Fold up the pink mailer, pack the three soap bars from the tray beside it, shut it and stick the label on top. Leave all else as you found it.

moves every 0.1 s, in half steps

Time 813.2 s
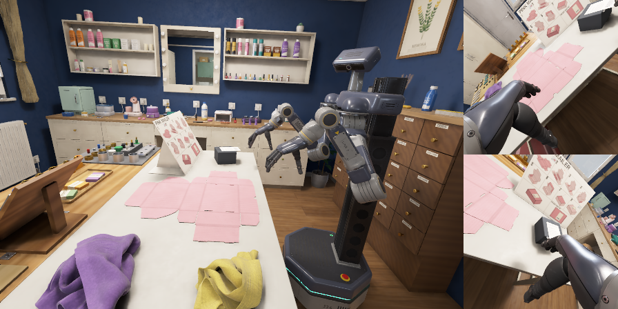C518 R546578537500600500402500522096t515488623i521606624m504606625r487607622l472604602e626581535 L556571440500600500598500478096t515512623i521394624m504394625r487393622l472396602e628579423

R502498502t500501500i500499500m500499500r500499500 L502498502t500499500i500501500m500501500r500501500
Rt500509501i500491501m500491500r500491500l500493504 L479492516502500498500t500491501i500509501m500509500r500509500l500507504
Rt500511501i500487501m500488500r500488500l500491505 L445480537504502496500t500489501i500513501m500512500r500512500l500509505
Rt500515501i500486501m500488500r500488500l501491504 L421480553503502494500t500485501i500514501m500512500r500512500l501509504
Rt500513500i500488500m500488500r500488500l501490504 L413488558503500492500t500487500i500512500m500512500r500512500l501510504
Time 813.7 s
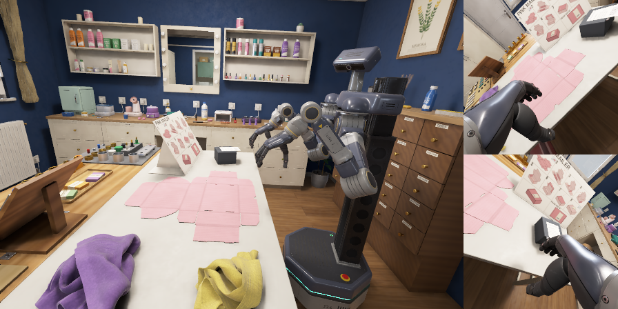C518 R546578537500600500402500522075t515502624i521591626m504593625r488593622l472595607e626581535 L543568448504600502597496477075t515498624i521409626m504407625r488406622l472405607e617573421

Rt500512500i500489500m500488500r500488500l500492503 L415492560501500492500t500487500i500511500m500512500r500512500l500508503e416458504
Rt500513500i500489500m500488500r500488500l500487502 L417494562501502494500t500487500i500511500m500512500r500512500l500513502e419458511
Rt500512500i500488500m500488500r500488500l500488500 L417494564501502494500t500488500i500512500m500512500r500512500l500512500e419462519
Rt500506500i500494500m500492500r500493500l500493499 L417496564501500494500t500499500i500503500m500505500r500506500l500507499e418464530
Rt501509499i500495499m500497499r500494500l500495499 L420496566500500496500t500491499i500505499m500503499r500506500l500505499e423464535
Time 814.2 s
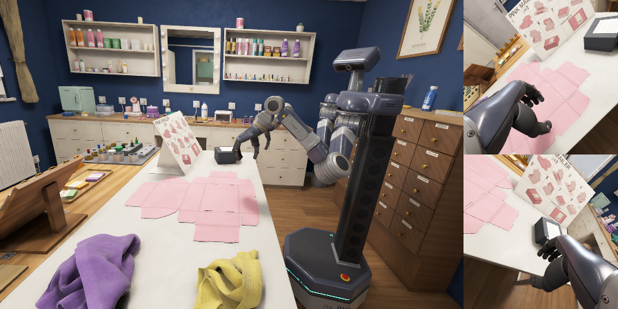C518 R546578537500600500402500522043t515518624i521575626m504576625r488577622l472579609e626581535 L520567465513599504596489476046t515484624i521423626m504422625r488423622l473421609e593562426

Rt500501500i500497500m500497500r500496500l500497500 L422494569500500498500t500499500i500504500m500504500l500503500e425462541
Rt500503500m500496500l500497500 L424492573500500498500t500497500i500504500m500505500r500504500l500503500
Rt500509498i500494499 L429490575498500498500t500499500
Rt502525494i500486497m500493499l500499500 L433490578t501486497i500507498m500502499l500501500
Rt500499500i500501500m500499500 L437488582498498500500t500498500i500501500m500501500
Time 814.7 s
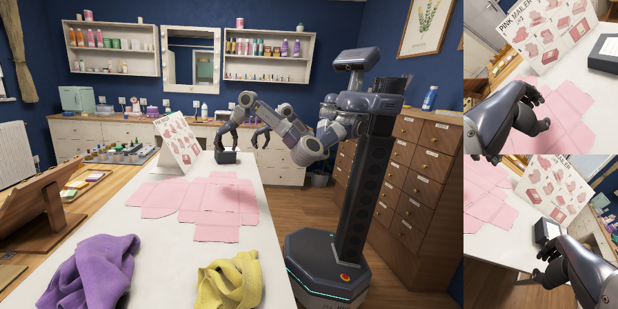C518 R546578537500600500402500522017t516535621i521564624m504570625r488573622l472575609e626581535 L499565486516599503596485476029t516474623i521431624m504428625r488427622l472425609e574552440

Rt499491502m500501500 L437488582t500492499i500504500m500503500
L437490584496498502500t499506502i500496501m500500501
L437492584494498503500e455456582
L437492584t500506501e462454588
L437492580494498505500i500499500e469452595
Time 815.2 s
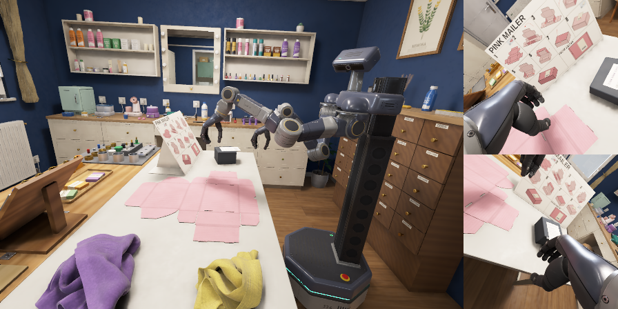C518 R546578537500600500402500522035t515522624i521572625m504572625r488573622l472575609e626581535 L482563508516599500596484478036t515478625i521428625m504428626r488427622l472425609e561540461

L437494578494498505500
L453496561496498504500
L481498530
hold
hold
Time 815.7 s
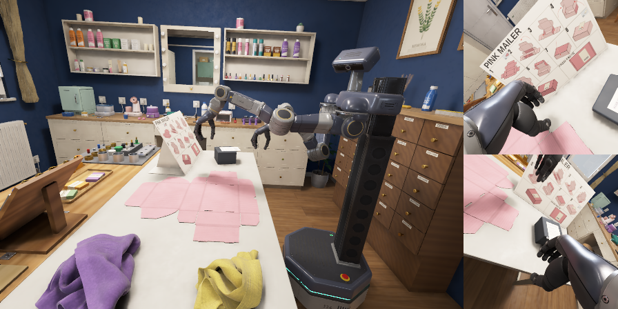C518 R546578538500600500402500522035t515522624i521572625m504572625r488573622l472575609e626581535 L473562518514599497597486479036t515479625i521428625m504428626r488427622l472425609e557532479

hold
hold
hold
R505498506 L504498504
L506498503
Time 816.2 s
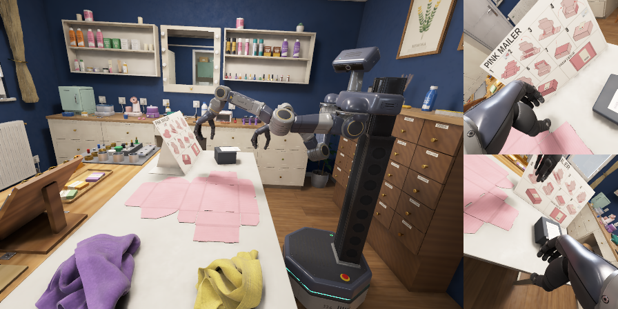C518 R546578538500600500402500522036t515522624i521572625m504572625r488573622l472575609e626581535 L473563518514599498597486480036t515479625i521428625m504428626r488427622l472425609e557532479

hold
hold
hold
R500498500
R496494496498498502500
R489486487496494504500e486494503
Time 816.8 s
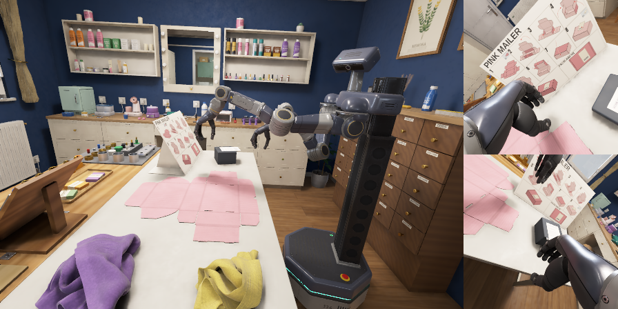C518 R545577537499600500402500521036t515522624i521572625m504572625r488573622l472575609e626580535 L474563518514599498597486480036t515479625i521428625m504428626r488427622l472425609e557532478

R478476476497488506500e475492508
R467466469495484509500e465486511
R460456461495480512500e457482514
R456448456495478512500e449478519
R452444454495476512500e440474526
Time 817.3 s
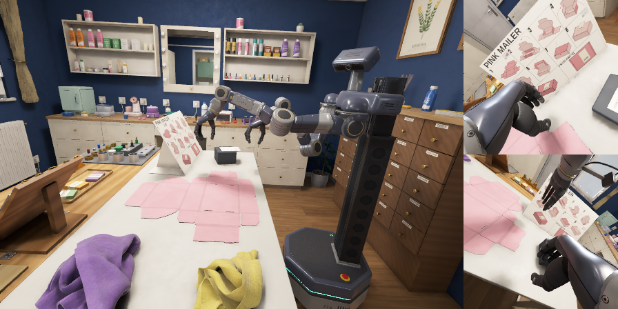C518 R534566526491599495400491504036t515522624i521572625m504572625r488573622l472575609e616576538 L474563518514599498597486480036t515479625i521428625m504428626r488427622l472425609e557532478

R448442459495474514500e435470534
R447442465499472514500e432468544
R445448473501474512500e429462553
R444458485505476508500e429460563
R444470501506478503500e431456575
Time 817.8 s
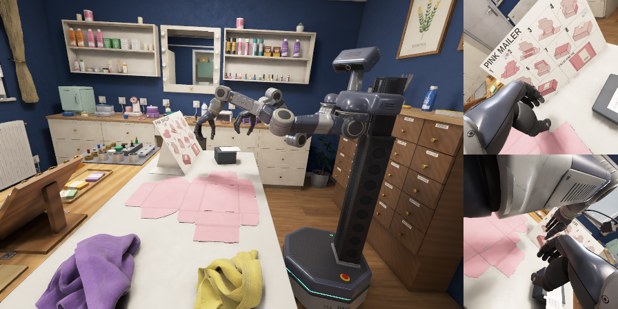C518 R520554519484598495403483482036t515522624i521572625m504572625r488573622l472575609e598567550 L474563518514599498597486480036t515479625i521428625m504428626r488427622l472425609e557533478

R442484521508482499500e435454584
R442500546510488495500e442452594
R440512572509494491500e451450601
R441520598507502487500e461450604
R445528622507510483500e471448603
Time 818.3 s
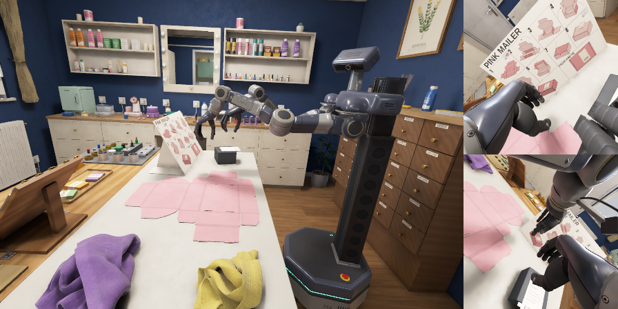C518 R502556537492600504404493473036t515522624i521572625m504572625r488573622l472575609e584553575 L474563518514599498597486480036t515479625i521428625m504428626r488427622l472425609e557532478

R451530641504516482500e482444608
R458528658502522482500e491444603
R467524670499526484500e501450594
R478518673497528488500e508454590
R489510670497530490500e513454581
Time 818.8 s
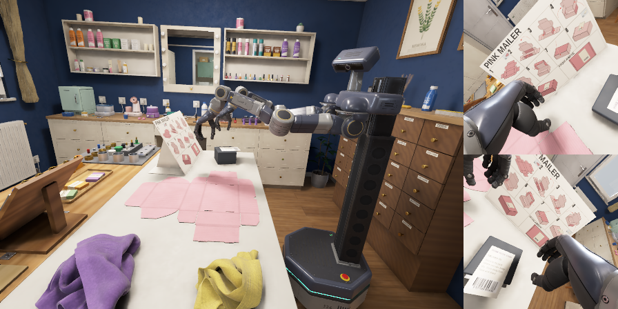C518 R493563581509600504401509495036t515522624i521572625m504572625r488573622l472575609e582540602 L474563518514599498597486479036t515479625i521428625m504428626r488427622l472425609e557532478

R499504659495530492500e516462567 L504498500
R505500642495528494500e517466553 Le499498510
R509498624498524496500e516468541
R511496599498520498500e511476529
R513496573498516500500e508484523
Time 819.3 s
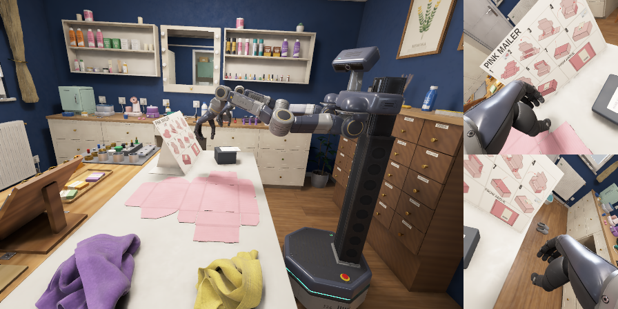C518 R494563614514599498403514518036t515522624i521572625m504572625r488573622l472575609e587531617 L474562519514599497597486480036t515479625i521428625m504428626r488427622l472425609e557533478

R510496543500510500500
R506496518500504500500
hold
hold
hold
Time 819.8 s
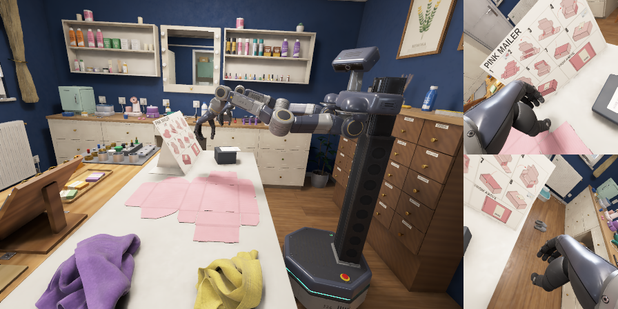C518 R494563618514599497403514521036t515522624i521572625m504572625r488573622l472575609e588530620 L474562518514599497597486480036t515479625i521428625m504428626r488427622l472425609e557533478

hold
hold
hold
R506498495
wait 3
B500503501
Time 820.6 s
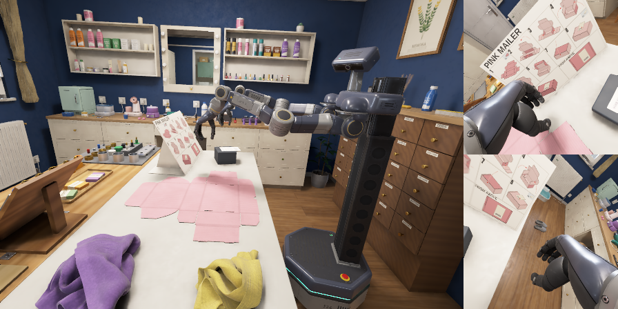C518 R495563618514599497403514521036t515522624i521572625m504572625r488573622l472575609e588530620 L474562518514599497597486480036t515479625i521428625m504428626r488427622l472425609e557533478

B499510504
R504498496 B498521508
L503500492500500500500 B497532512
B496543515
B494551518
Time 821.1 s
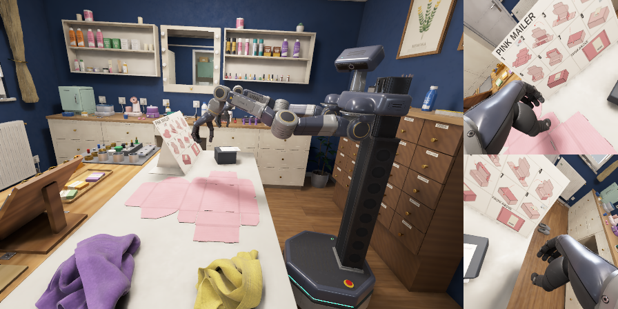C518 R490563599514599497403514517036t515522624i521572625m504572625r488573622l472575609e584530604 L473562499514599497598486483036t515479625i521428625m504428626r488427622l472425609e558533461

B493557521
B493561523
B493565524
L502498500 B493566524
B493564524
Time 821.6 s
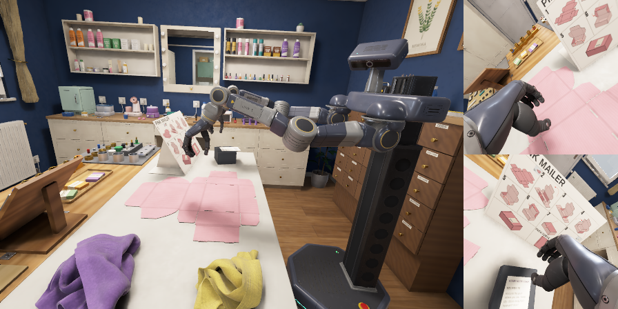C518 R483563555514599498401514510036t515522624i521572625m504572625r488573622l472575609e575530563 L473562454514599498599486490036t515479625i521428625m504428626r488427622l472425609e561533419

B493560523
B494555520
B495549517
B496540515
B497530512
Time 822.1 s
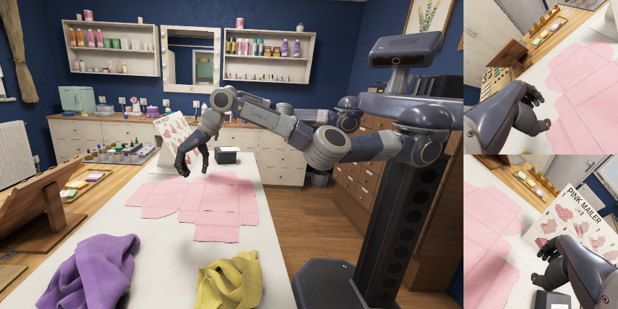C518 R479562510514599500401514502036t515522624i521572625m504572625r488573622l472575609e570530528 L476562409514599500599486498036t515479625i521428625m504428626r488427622l472425609e567533384

B498520507
B499509503
hold
hold
hold
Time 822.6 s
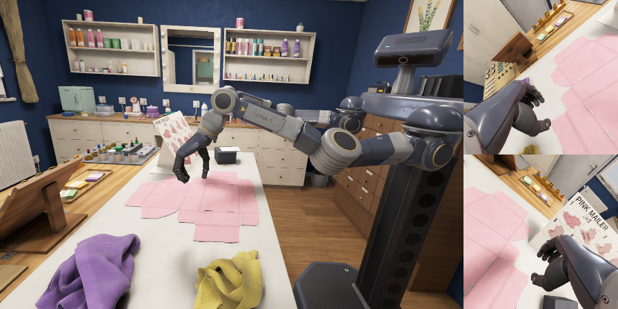C518 R478563501514599500401514500036t515522624i521572625m504572625r488573622l472575609e569530522 L478562399514599500599486500036t515479625i521428625m504428626r488427622l472425609e568533377

hold
hold
hold
hold
hold
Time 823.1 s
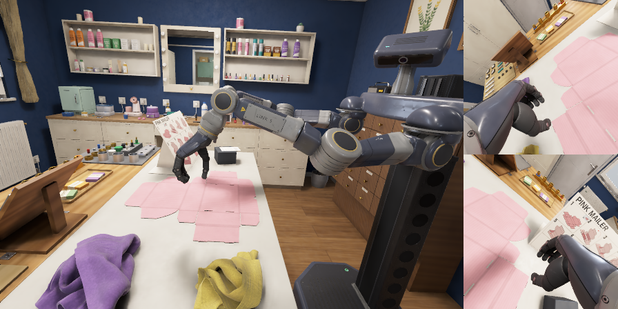C518 R478563500514599500401514500036t515522624i521572625m504572625r488573622l472575609e569530522 L478562399514599500599486500036t515479625i521428625m504428626r488427622l472425609e568533377

R504502502 L504502500
R504512500e497512492 L504512500e499510506
R504526500e497526492 L504526500e497524506
R504538500e497538492 L502538500e499538508
R502548500e499546494 L502548502e496548504
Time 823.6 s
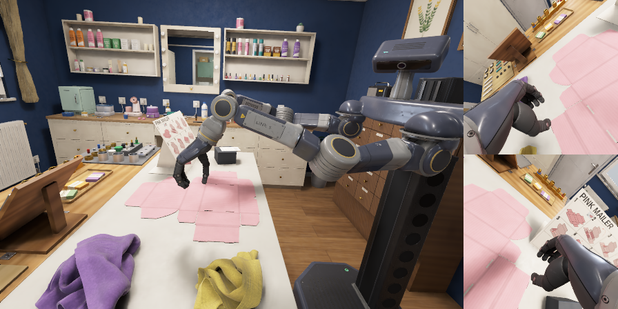C518 R478568500514599500401514500036t515522624i521572625m504572625r488573622l472575609e569535522 L478568399514599500599486500036t515479625i521428625m504428626r488427622l472425609e568538377

R504552500e500548496 L504552502e498550504
R504546500e500546496 L504546500e498544504
R504544500e497544494 L504544498e498544504
R504536500e497536492 L504534500e499534506
R504530500e497530492 L504530500e499528506
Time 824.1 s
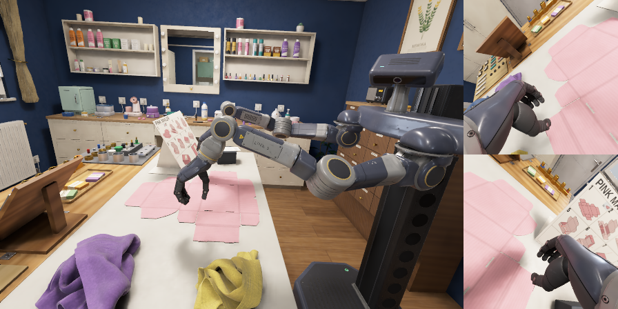C518 R478581500514599500401514500036t515522624i521572625m504572625r488573622l472575609e569548522 L478581399514599500599486500036t515479625i521428625m504428626r488427622l472425609e568550377

R504532502e499532494 L504532500e499532506
R504538502e497538494 L502538500e499540508
R502538502e497538492 L502538500e499538508
R502534500e497534492 L504534502e496534504
R504524500e499528492 L504524500e496526504
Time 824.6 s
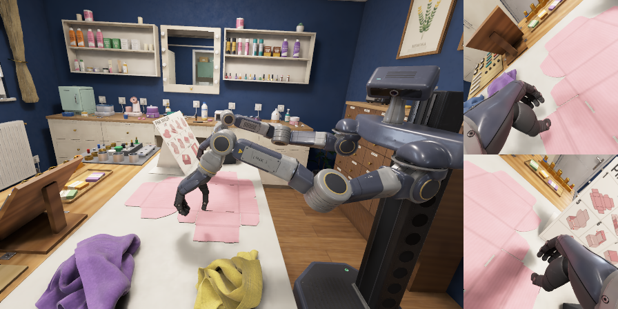C518 R478590500514599500401514500036t515522624i521572625m504572625r488573622l472575609e569558522 L478590399514599500599486500036t515479625i521428625m504428626r488427622l472425609e568560377

R504510500e497516490 L504510500e499514510
R504500500
hold
hold
hold
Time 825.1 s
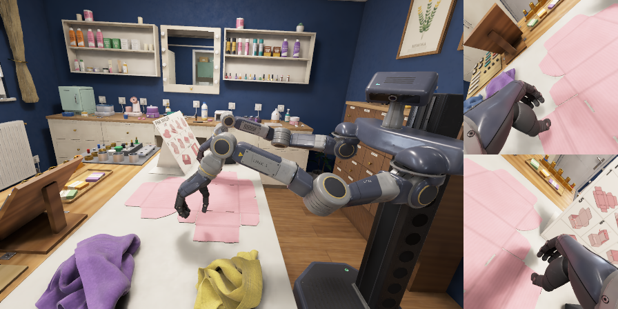C518 R478592500514599500401514500036t515522624i521572625m504572625r488573622l472575609e569560521 L478592399514599500599486500036t515479625i521428625m504428626r488427622l472425609e568562377

R506528503 L506528501
R511550507 L510550501
R509540505 L508540501
R506512501
hold
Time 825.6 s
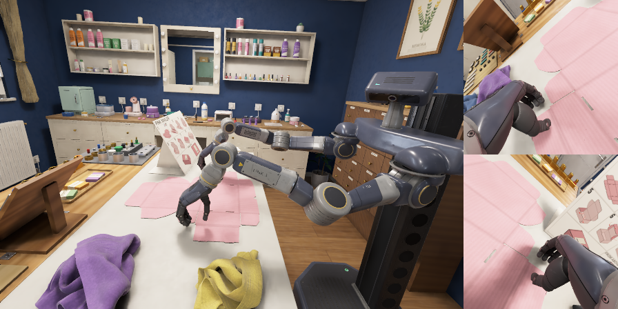C518 R479599501514599500401514500036t515522624i521572625m504572625r488573622l472575609e570565525 L479599399514599500599486500036t515479625i521428625m504428626r488427622l472425609e569568375

L504498500
hold
hold
R500498500 L502500498
hold
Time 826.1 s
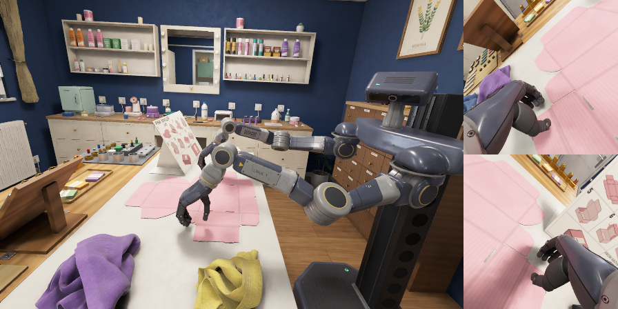C518 R479599501514599500401514500036t515522624i521572625m504572625r488573622l472575609e570565525 L479599399514599500599486500036t515479625i521428625m504428626r488427622l472425609e569568375

hold
hold
R502500500
R502504500 L502502500
R504506500 L502506500
R504508502 L504508500
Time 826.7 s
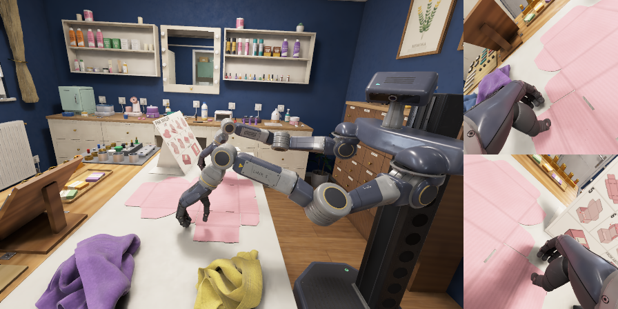C518 R479600501514599500401514500036t515522624i521572625m504572625r488573622l472575609e570565525 L479600399514599500599486500036t515479625i521428625m504428626r488427622l472425609e569568375

R502508502 L504508500
R502508500 L502508500
R504508500 L502508500
R504508500 L504508500
R502508500 L504508500
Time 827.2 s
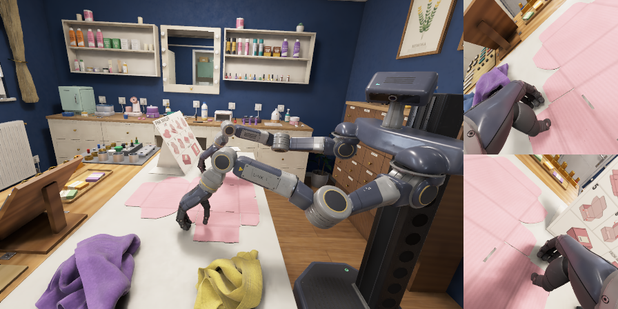C518 R479603501514599500401514500036t515522624i521572625m504572625r488573622l472575609e570567525 L479603399514599500599486500036t515479625i521428625m504428626r488427622l472425609e569570374

R502508500 L502508500
R504508500 L502508500
R504508502 L502508500
R502510502 L504512500
R502514500 L504514500
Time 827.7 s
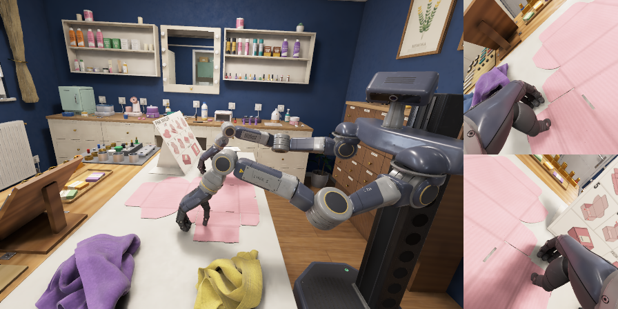C518 R479604501513599500401513500035t515522624i521572625m504572625r488573622l472575609e571568525 L479604399513599500599487500036t515479625i521428625m504428625r488427622l472425609e569571374

R502500500 L502500500m500499500
R504498500500500498500 L502500500500500498500i500499501
R502500500
Li500498501
hold
Li500498500
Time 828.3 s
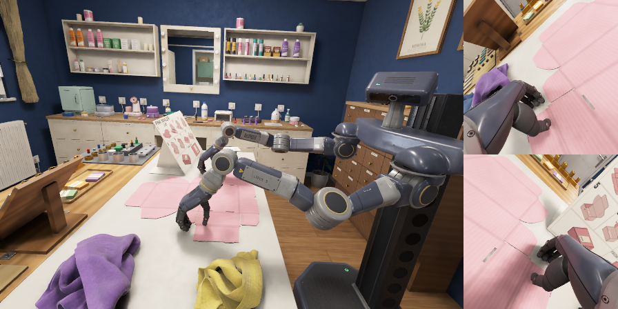C518 R479604501513599500401513500035t515522624i521572625m504572625r488573622l472575609e570568525 L479604399513599500599487500036t515479625i521429626m504427625r488427622l472425609e569571374

R510500499 L510502499500500498500
R528502495 L526504498i501497500
R548502494502502498500 L546506496500502496500
R568502494 L568506494i500501500
R580502495500500498500 L582508493
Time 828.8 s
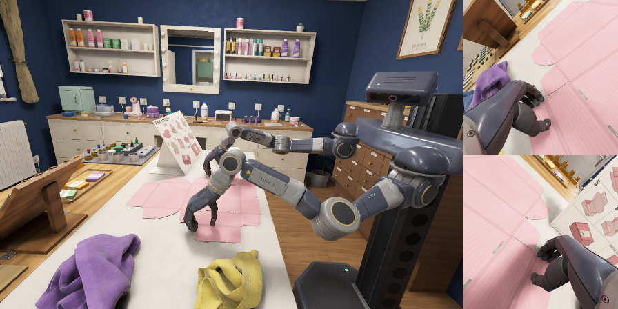C518 R488604500514599500401514501036t515522624i521573625m504573625r488573622l472575609e574573533 L487603398514599500599486499038t515479625i522425626m504427625r488427622l472425609e573576367

R582504494e533528553 L584508492i500503500m500501500
R578504495 L580508495e534532457
R574502495 L576508495i500503499e533526461
R570502496 L572508495e531524467
R564502496i500499501 L568506496i499503500
